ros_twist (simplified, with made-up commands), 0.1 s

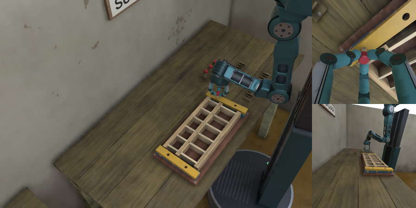R 292 -71 97, 2 0 -100, -7 100 0, 14, tips 0 -15 152, 13 8 151, -14 8 152. Base. Camera 102 968 1260, 30 -57 -77, -92 -39 -7

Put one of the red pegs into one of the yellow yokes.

twist: {linear: {x: 0.006, y: 0.003, z: -0.034}, angular: {x: 0.00, y: 0.00, z: 0.00}}
gripper: {position: 0.000}
thumb: {thumb_x: 0.000, thumb_y: 0.000, thumb_z: 0.000}
index: {index_x: 0.000, index_y: 0.000, index_z: 0.000}
middle: {middle_x: 0.000, middle_y: 0.000, middle_z: 0.000}
cmd_vel: {linear: {x: 0.000, y: 0.000}, angular: {z: 0.00}}
